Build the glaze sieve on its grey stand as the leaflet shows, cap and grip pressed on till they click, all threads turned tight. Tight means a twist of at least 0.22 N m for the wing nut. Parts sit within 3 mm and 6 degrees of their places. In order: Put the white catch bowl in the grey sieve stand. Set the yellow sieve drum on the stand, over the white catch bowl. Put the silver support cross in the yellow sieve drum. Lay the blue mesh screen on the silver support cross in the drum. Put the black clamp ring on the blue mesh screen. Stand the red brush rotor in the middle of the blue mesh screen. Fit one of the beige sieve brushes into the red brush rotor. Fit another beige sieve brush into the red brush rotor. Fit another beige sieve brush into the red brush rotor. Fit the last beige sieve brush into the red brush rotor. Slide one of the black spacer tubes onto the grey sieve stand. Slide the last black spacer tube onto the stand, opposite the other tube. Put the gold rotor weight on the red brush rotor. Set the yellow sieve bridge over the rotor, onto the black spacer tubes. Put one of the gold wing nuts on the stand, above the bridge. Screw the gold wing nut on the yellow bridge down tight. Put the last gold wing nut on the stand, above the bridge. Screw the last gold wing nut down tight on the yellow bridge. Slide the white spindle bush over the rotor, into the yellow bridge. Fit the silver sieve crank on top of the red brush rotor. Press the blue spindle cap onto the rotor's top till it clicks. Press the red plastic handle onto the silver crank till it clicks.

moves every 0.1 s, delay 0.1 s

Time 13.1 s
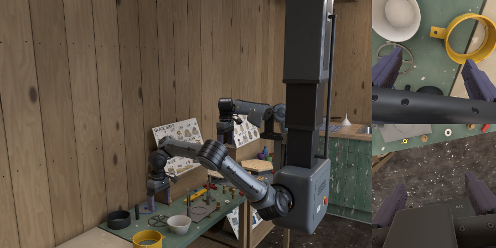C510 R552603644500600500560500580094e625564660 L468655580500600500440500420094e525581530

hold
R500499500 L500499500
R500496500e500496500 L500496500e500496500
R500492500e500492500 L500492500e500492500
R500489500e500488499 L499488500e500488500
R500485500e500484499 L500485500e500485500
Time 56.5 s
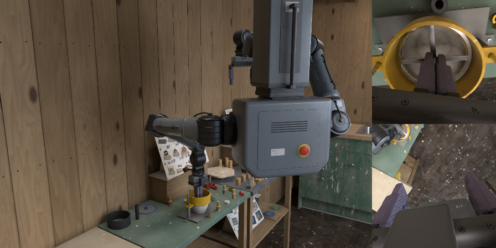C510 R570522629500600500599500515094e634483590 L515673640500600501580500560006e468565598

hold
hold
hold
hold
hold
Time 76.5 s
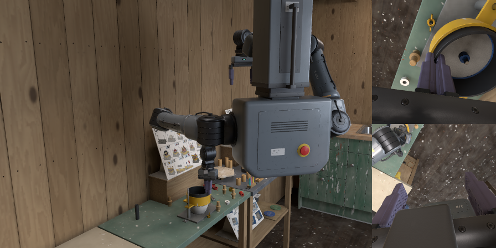C510 R570522629500600500599500515094e634483589 L528664634500600500407500538004e473559602

hold
L500501500500500500512
hold
hold
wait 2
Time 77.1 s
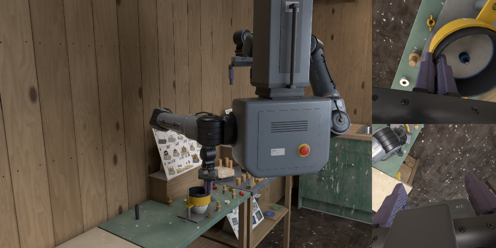C510 R570522629500600500599500515094e634483589 L528665634500600500407500538016e473559602

hold
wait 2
L499489499
L497478497
L487470491501502500500e483480485
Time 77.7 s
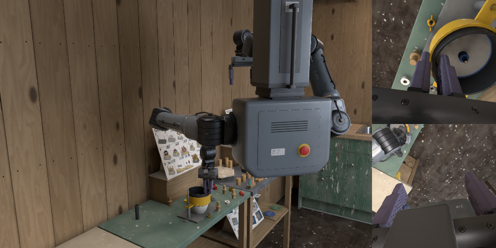C510 R570522629500600500599500515094e634483589 L527660634500600501407500538016e471556600

L477467483502505499500e474477474
L468470476502507499500e466481463
L463477472502508499500e461488453
L460483469502508499500e463494447
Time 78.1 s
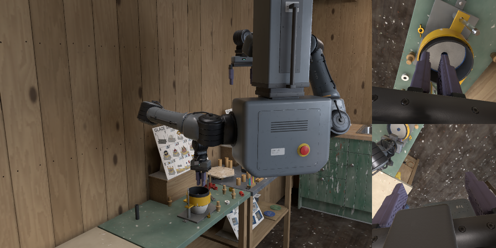C510 R570522629500600500599500515094e633482589 L514647624502600504411500547016e457548585

L458486468502508499500e465499441
L458490468503508499500e469506435
L457493468503509499500e475509432
L458494467502509499500
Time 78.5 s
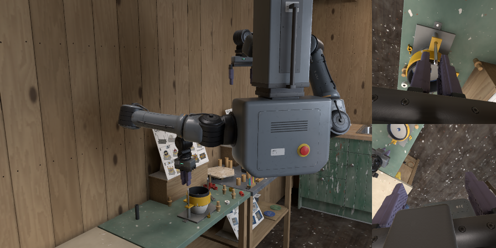C510 R570522629500600500599500515094e634483589 L495642611505600508418499558016e442550557

L458493468503509499500
L458494468503509499500
L458494468503508499500
L458494468503508500500
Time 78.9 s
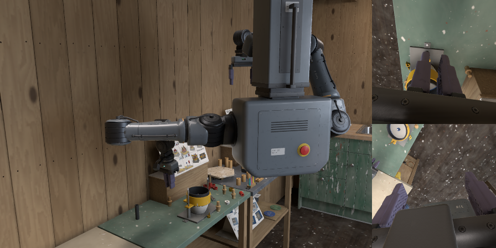C510 R570522629500600500599500515094e633482589 L476639597508599512427498568016e439560524

L457494467503509500500e514517441
L457493467503509500500e516505449
L457493467503508500500e517493454
L457493468503509500500e517486461
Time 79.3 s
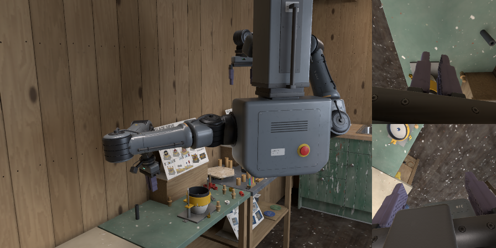C510 R570522629500600500599500515094e634483589 L457636583511598516436495577016e445563500

L457493468504509500500e517482466
Re498498499 L457493468504508500500e516475473
L457494468504508501500e515469479
L458493469504509501500e512469486
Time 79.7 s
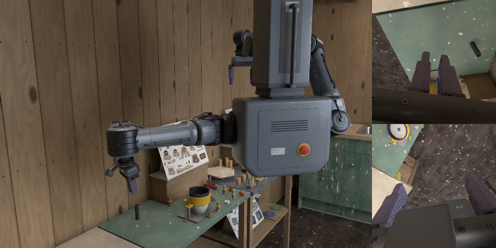C510 R569522629500600500599500515094e634483589 L437633569513597520447490584016e452552487

L460492470503509500500e508477491
L468494476503506500500
L479498483502504500500
L489499492e501493500
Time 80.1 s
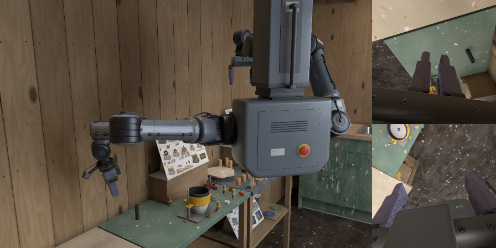C510 R570522629500600500599500515094e634483589 L423630558516596523455486588016e454546485

hold
L500500500500500501500
hold
B501499500
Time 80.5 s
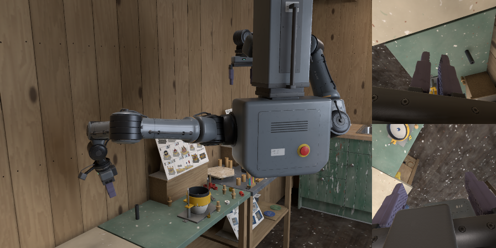C510 R570522629500600500599500515094e634483589 L422630558515596523456486589016e455544485

B504495497
B510487490
B517478483
B524469477
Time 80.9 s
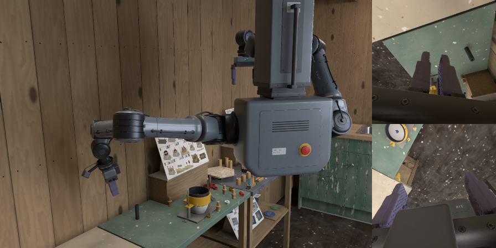C510 R577522634500600500599500512094e640483593 L427630567516596523459486590016e458544493

B530462472
B534456468
B536452465
B538449464
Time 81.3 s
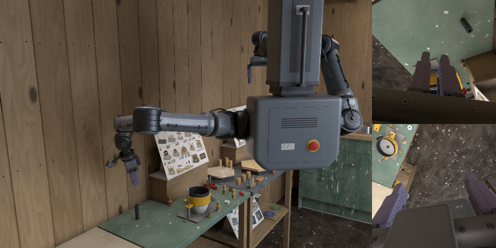C510 R603522652500600500600500503094e662483604 L448630599518596521467486593016e472544523

B538449463
B537450464
B535453466
B531458470
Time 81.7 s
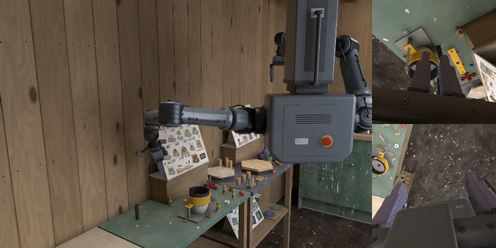C510 R637522668500600500600500492094e689483615 L476630634520596519478486596016e491544555

B527465474
B521473479
B515481485
B508490493
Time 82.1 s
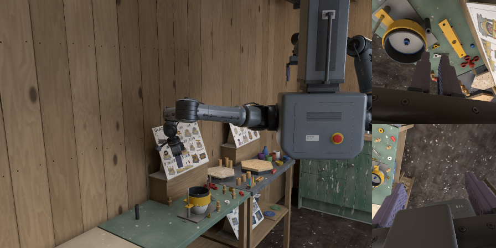C510 R657522676500600500599500485094e706483619 L495630652521596517484486598016e504544573

hold
hold
hold
hold
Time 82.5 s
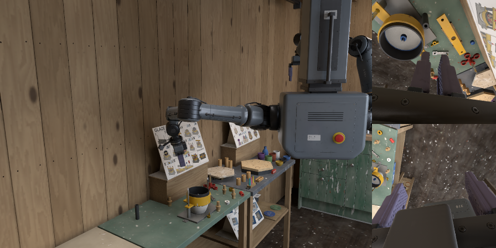C510 R657522677500600500599500485094e707483619 L495630653521596517485486598016e505544573

hold
L502492502500501501500
L504486506500502502511e501492500
L510494515501504504500
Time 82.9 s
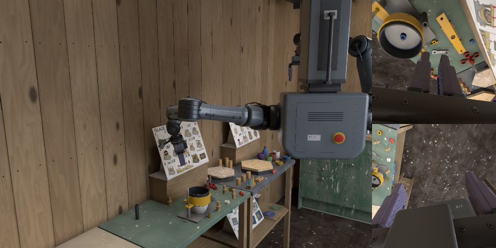C510 R658522677500600500599500485094e707483619 L496628654521596517486485598016e505544573

L518507524502507507500
L523515531502509509500
L525519535502510511500
L526521537502510511500
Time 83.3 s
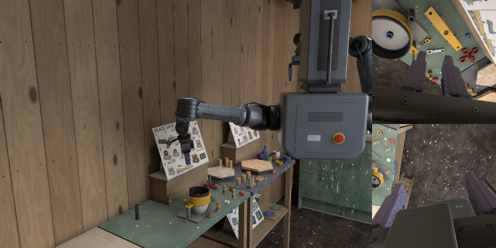C510 R658522677500600500599500485094e707483619 L506633667509598518501482598027e502545583

L526521537502510511500
L525521536502510512500
L526521536501511512500
L526520536500511511500
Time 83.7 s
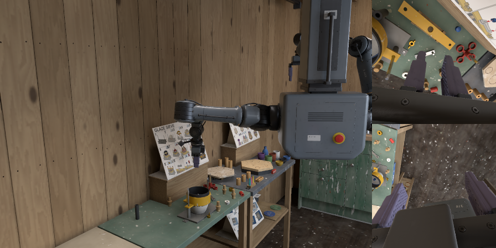C510 R658522677500600500599500485094e707483619 L518642683496598520520481596027e500552602

L526520536500510511500
L526520536500510512500
L526521536500510512500
L526521536499510511500e517526552
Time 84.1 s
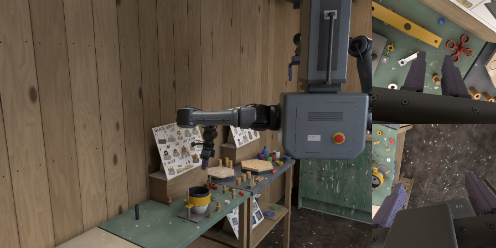C510 R658522677500600500599500485094e707483619 L529651698482596522538486591027e504563625

L526520536498510511500e522524552
L525519536498510512500e527522551
L524519533498509511500
L519514526499507509500
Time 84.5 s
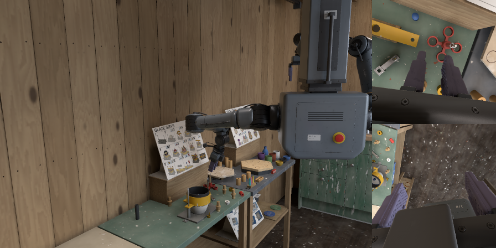C510 R658522677500600500599500485094e707482619 L541660714470592523553496585027e516573646

L512510517499505506500
L505505508
L502501503500501501500
hold
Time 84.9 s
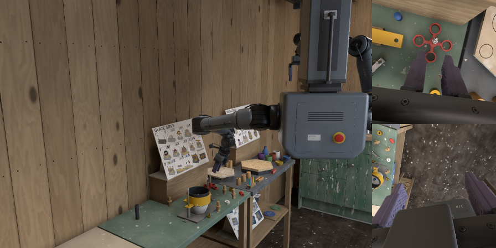C510 R658522677500600500599500485094e707482619 L545663718465591524557500582027e521576652

hold
L497506501
L494514503e500501500
L491521504
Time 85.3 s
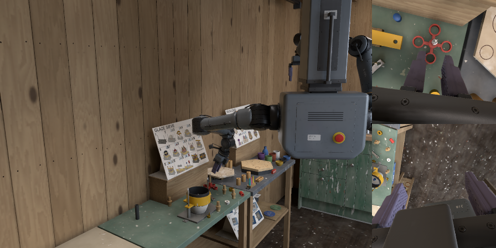C510 R658522677500600500599500485094e707483619 L543666719465591524557500582027e521577652

L490524506
L489527506
L490527507
L491522506
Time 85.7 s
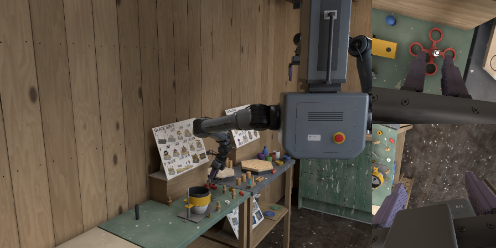C510 R658522677500600500599500485094e707483619 L539677722465591524557500582027e523581653

L494516504
L497508502
hold
hold
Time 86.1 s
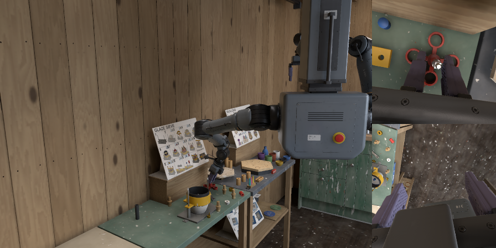C510 R658522677500600500599500485094e707483619 L537681723465591524557500582027e524582653

L500500500501500500473
hold
hold
hold
hold
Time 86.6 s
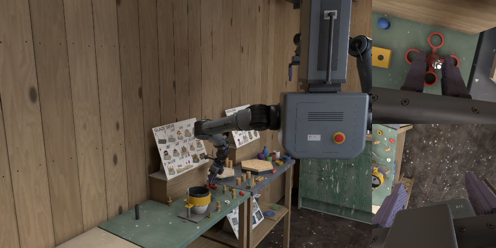C510 R658522677500600500599500485094e707483619 L537682723465590525557500582019e523582653

hold
hold
hold
L500490500
L500480499499501500500
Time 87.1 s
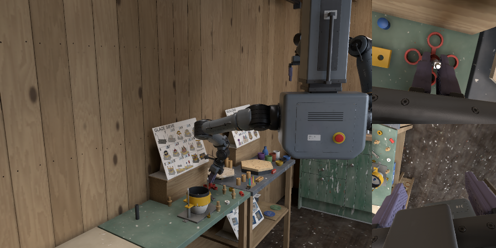C510 R658522677500600500599500485094e707483619 L537681723465591525557500582014e523582652

L497474493498504499500
L496473484497508499500
L494474476497512498500
L493476471496516498500
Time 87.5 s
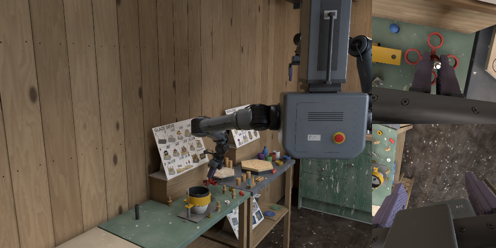C510 R658522677500600500599500485094e707483619 L536670718469592525564501576014e515575645

L492477468496517498500
L492477468496518497500
L492477468497518497500
L492477468498518498500
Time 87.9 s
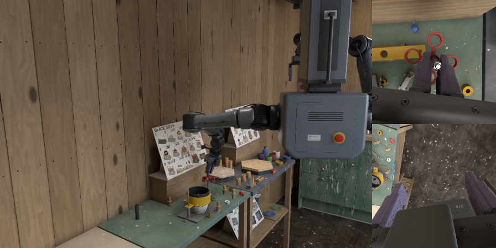C510 R658522677500600500599500485094e707483619 L532659704479594527582502557014e505565628

L492477467498518498500
L492476467498518498500
L492476468499518498500
L493477468499518498500e497481453
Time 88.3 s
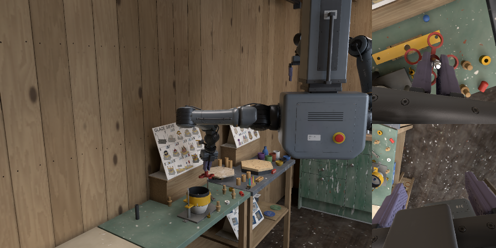C510 R658522677500600500599500485094e707483619 L528649690489595529595501532014e500555608

L492477468499518498500e500484450
L492477468500518498500
L492480468501518498500
L492485468501518498500
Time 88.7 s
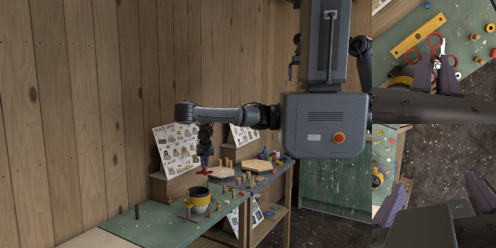C510 R658522677500600500599500485094e707482619 L525639676500595530600499505014e501548586

L492490468502518499500
L492494468503518499500
L492497467503518499500e516492462
L492498467503518499500
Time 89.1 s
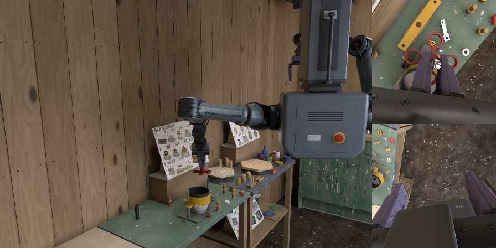C510 R658522677500600500599500485094e707482619 L521635661510594532597497477014e507542568

L493502468504518499500
L492508468504518499500
L492519468504517499500
L492527471504516499500e506503489
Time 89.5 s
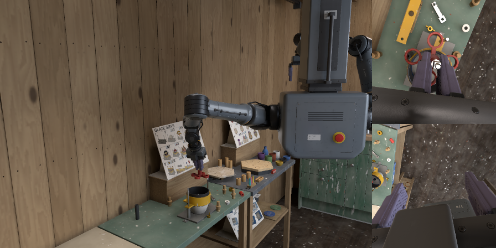C510 R658522677500600500599500485094e707482619 L517637647521592533587498451014e513539557

L495527480503511499500e501507495
L498521489502506500500e499507499
L499512496e498503502
Le499501501
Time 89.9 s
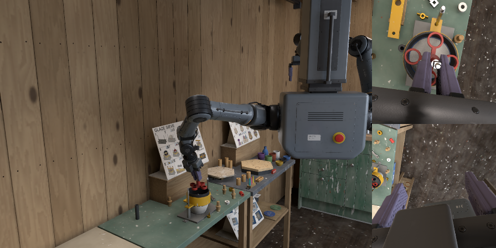C510 R658522677500600500599500485094e707483619 L515647640527590534579499439014e513541556

hold
hold
L500506500
L500513500
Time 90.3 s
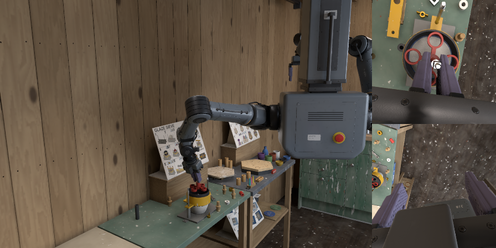C510 R658522677500600500599500485094e707482619 L515648639526590534579500439014e513542557

L501516500
L500516500
L499512500
L500508500
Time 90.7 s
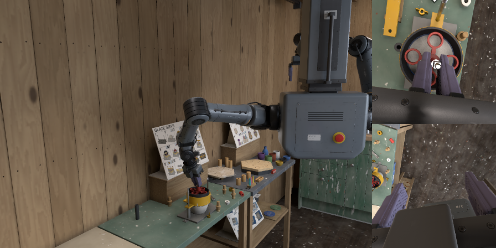C510 R658522677500600500599500485094e707482619 L515655639526590533579499439014e511544559

hold
hold
hold
L500500500
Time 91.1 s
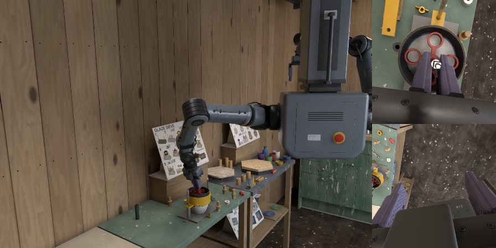C510 R658522677500600500599500485094e707482619 L515656639526590534579499439014e510545560

L500501500
L500505500
L500508500
L500506500
hold
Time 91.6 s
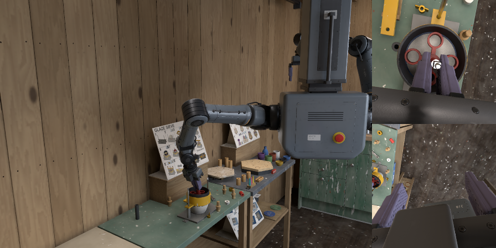C510 R658522677500600500599500485094e707482619 L515659640526590534579499439014e510546561

hold
L500501500500500500510
L500501500500500500506
hold
hold
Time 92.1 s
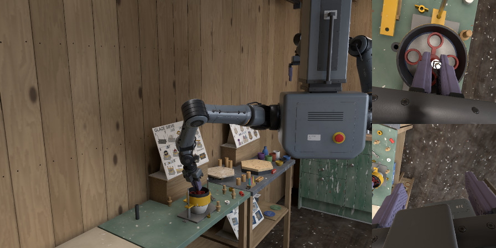C510 R658522677500600500599500485094e707482619 L515659639527590534579499439024e510546561

L500500500
hold
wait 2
L498491497e504497494
L495480493e509492488
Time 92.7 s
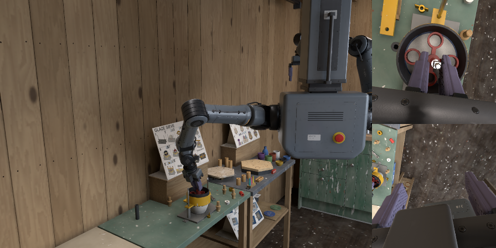C510 R658522677500600500599500485094e707482619 L515657639527590534579500439020e510545560

L494468492e512483487
L496460494499500500512e514479486
L499465498e511484490
L504476503499499500500
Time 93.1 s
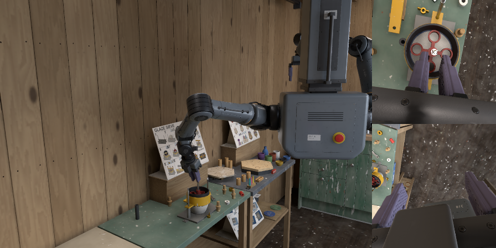C510 R658522677500600500599500485094e707483619 L513642636526591533579499439024e516538554

L512486510497496500500
L520494516494493500500
L528501524492489500500
L535506530491486500500
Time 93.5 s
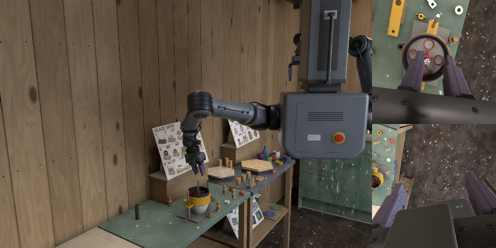C510 R658522677500600500599500485094e707482619 L521639643522593528586495448032e513537559

L538510532490485501500e474516545
L538513531490485502500e473521553
L538518530491485502500
L536522530491485502500
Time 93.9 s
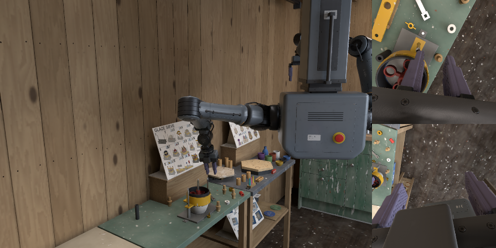C510 R658522677500600500599500485094e707482619 L538645657515597518595491470032e502546582

L534527528492486502500
L532530527493486503500
L532532525493487503500
L532533526493487503500
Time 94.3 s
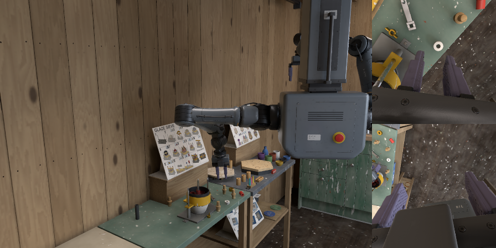C510 R658522677500600500599500485094e706482619 L553658668508599509599493492032e501559614

L531532526493487504500
L530530524494488504500
L524524519496490503500
L516516513497493502500
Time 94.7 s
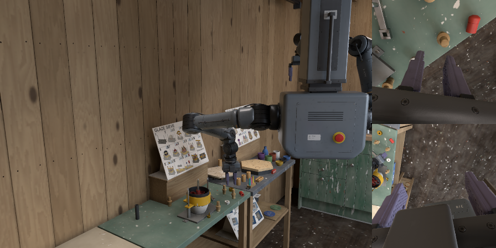C510 R658522677500600500599500485094e707482619 L566671678501600501599498510032e511572638

L508507506
L503502502500499501500
hold
hold
